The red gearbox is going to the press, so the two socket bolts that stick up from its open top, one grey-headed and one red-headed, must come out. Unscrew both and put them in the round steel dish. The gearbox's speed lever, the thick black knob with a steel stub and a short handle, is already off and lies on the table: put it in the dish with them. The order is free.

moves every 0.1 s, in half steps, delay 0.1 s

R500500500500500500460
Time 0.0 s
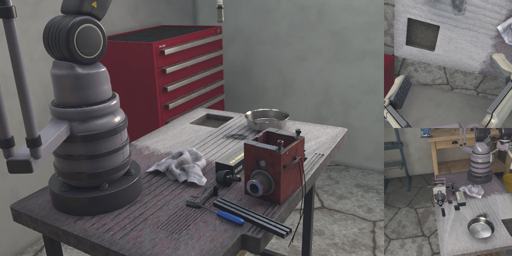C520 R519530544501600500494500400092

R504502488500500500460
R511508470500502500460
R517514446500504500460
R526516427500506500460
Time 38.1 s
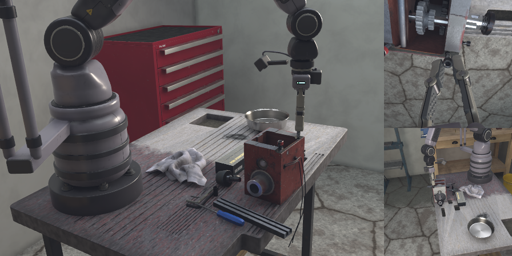C520 R553574452500600500526500597011

R500490502
R498480506500504500500
R497476522500518500500
R497476542500532500500
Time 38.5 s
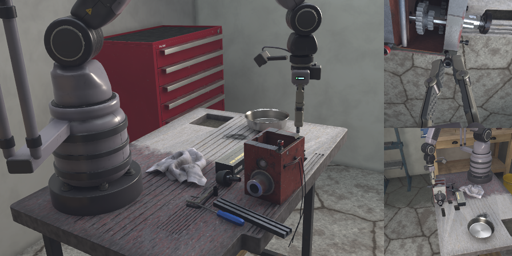C520 R552571453500600500529500596011

R494488566500550500500
R492502584500566500500
R492512592500574500500
R492520596500576502500
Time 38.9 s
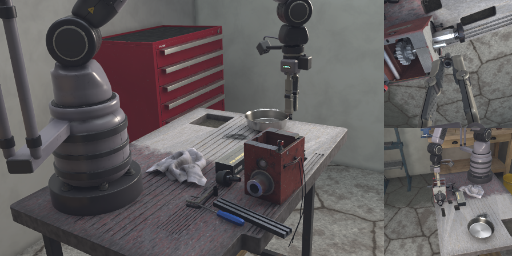C520 R551569469500600500565500576011

R492524598502578502500
R492524596500580500500
R492524596500580500500
R492524596500580500500
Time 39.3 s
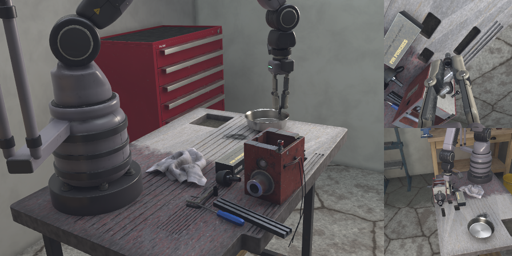C520 R549574491500600500597500526011

R492524596500580500500
R494522596500582500500
R494522598500582500500
R492524596500582500500
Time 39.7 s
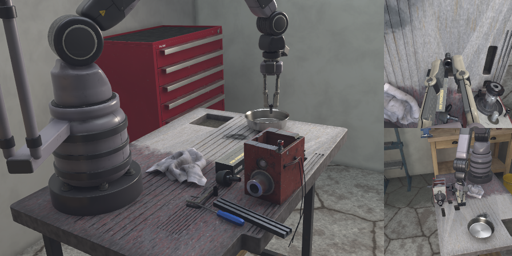C520 R548580512500600500594500465011

R492526592502576500500
R492526586502564500500
R494526572500542500500
R495528558500522500500
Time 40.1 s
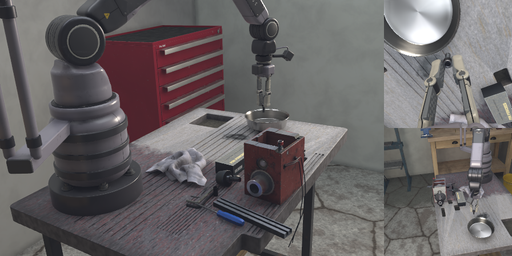C520 R546585532500600500564500423011

R497524542
R497518526500500500500
R498510512
R500502504
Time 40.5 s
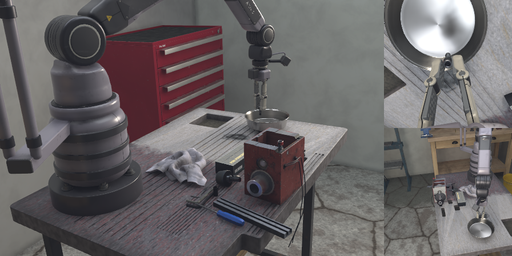C520 R545590540500600500560500420011

hold
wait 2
R500504500
R498508500
R498508500
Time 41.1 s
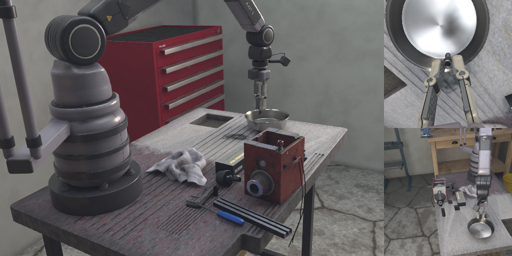C520 R545591541500600500560500420011

R498508500
R498510500
R498510502
R498508502
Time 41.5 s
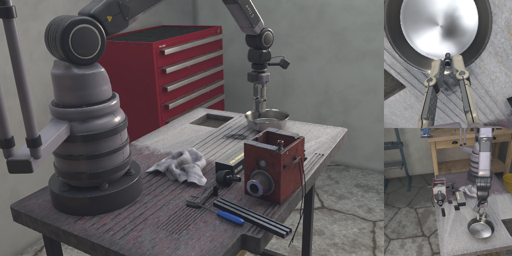C520 R545593541500600500560500420011

R498508500
R496510500
R496510500
R498508500
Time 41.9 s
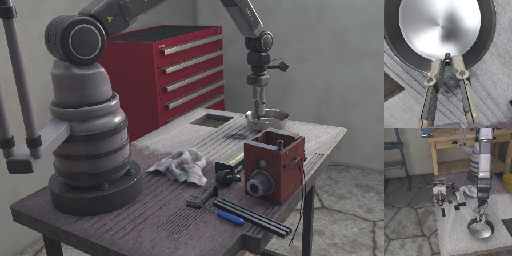C520 R544595541500600500560500420011

R498508500
R498508502
R500510502
R502510500
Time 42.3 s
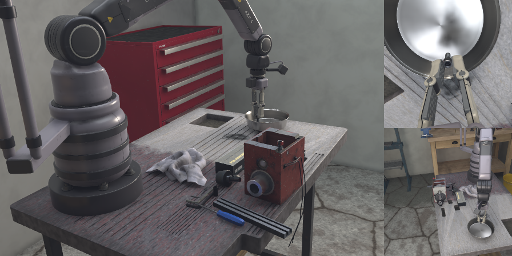C520 R544597541500600500560500420011

R500510500
R500510500
R500510500
R500508500
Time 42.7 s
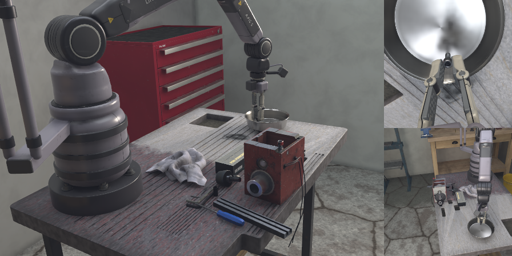C520 R544599541500600500560500420011

R500508500
R500500500
hold
hold
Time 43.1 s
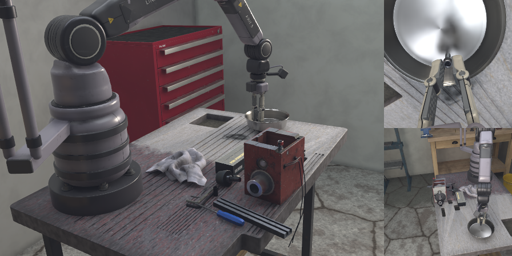C520 R544600541500600500560500420011

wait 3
R500500500500500500510
R500496500
R500484498
R500472494500504500505
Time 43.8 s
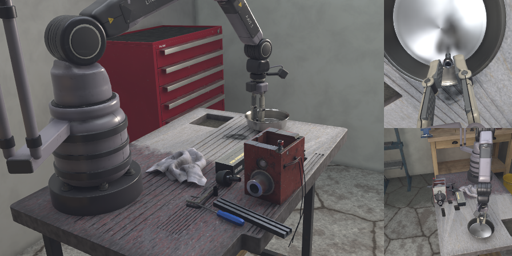C520 R544599541500600500560500420019

R498462480500520500500
R499454460500538500500
R498458434500562502500
R498468416500584502500
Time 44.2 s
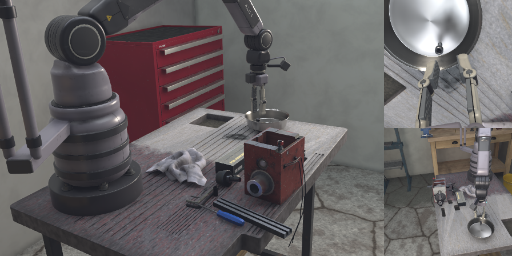C520 R544591536500600500547500412024

R498472406498596500500
R496474402498600500500
R496476400500604500500
R496476400500606500500
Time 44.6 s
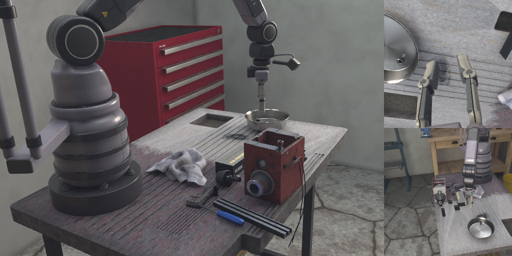C520 R543584516500600500479500402024

R496474400498606502500
R498474400498606502500
R498476400498608500500
R496476400498610500500
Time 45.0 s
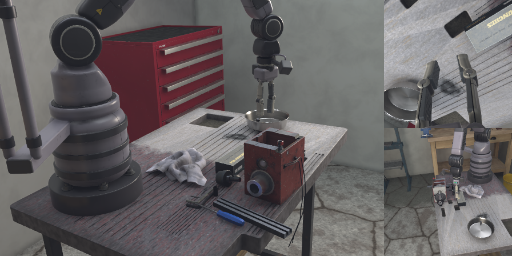C520 R542579494500600500414500449024

R496474400500610500500
R498474400500610500500
R498476402498610500500
R496476402498612502500
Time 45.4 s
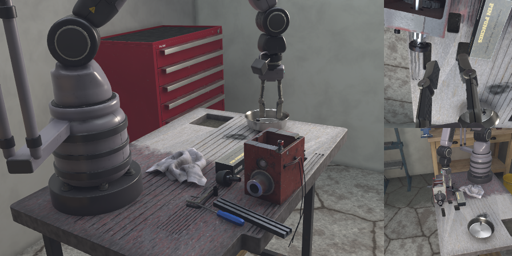C520 R542573471500600501405500531024

R496480400500610500500
R496484402498608500500
R498494414498592502500
R500502428500572500500
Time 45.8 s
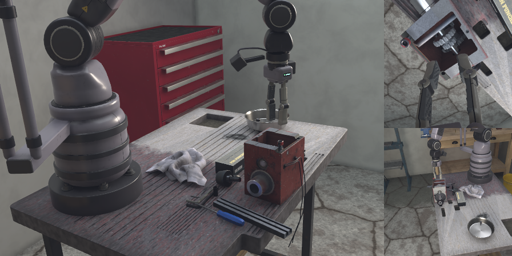C520 R541569449500600500460500592024

R499508450500544500500
R499512472498522500500
R498508488
hold
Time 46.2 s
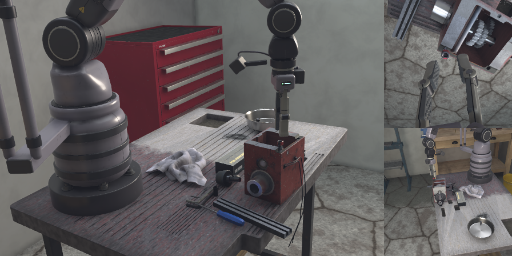C520 R540570437500600500497500600024

R500500500500500500500
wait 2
R500506500
R500512500
R500518502
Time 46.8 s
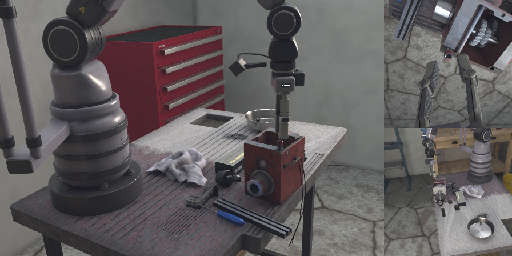C520 R540571437500600500498500600024

R500520502
R500516500
R500512500500500500476
hold
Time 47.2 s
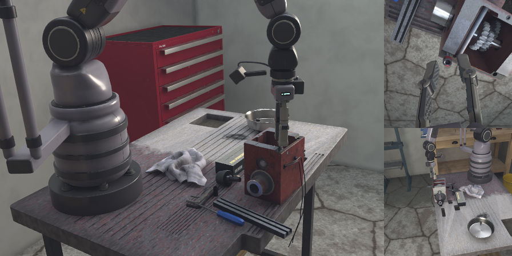C520 R540575437500600500497500600024

hold
hold
hold
hold
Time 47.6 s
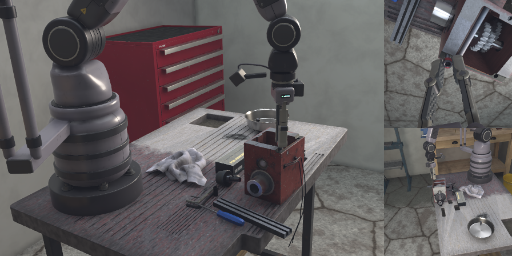C520 R540575437500600500498500600011

R500500500500492500500
R500500500500450500500
R500500500500406500500
R500500500500388500500
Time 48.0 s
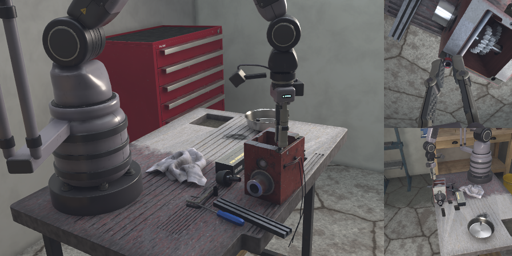C520 R540575437500600500481500598011

R500500498502384500500
R500500498502382500500
R502500498500382498500
R502500498500382498500
